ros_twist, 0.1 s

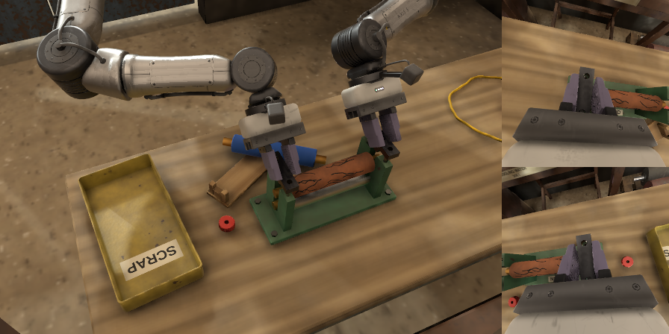R 675 -92 155, 75 0 -66, 0 -100 0, 24. L 675 109 154, 75 0 -66, 0 -100 0, 24. Base. Camera 1078 -319 738, -58 24 -78, 38 93 0

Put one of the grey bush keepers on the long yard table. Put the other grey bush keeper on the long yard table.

right_twist: {linear: {x: 0.042, y: -0.045, z: 0.135}, angular: {x: 0.00, y: 0.00, z: 0.00}}
right_gripper: {position: 0.000}
left_twist: {linear: {x: 0.018, y: 0.041, z: 0.130}, angular: {x: 0.00, y: 0.00, z: 0.00}}
left_gripper: {position: 0.000}
cmd_vel: {linear: {x: 0.000, y: 0.000}, angular: {z: 0.00}}
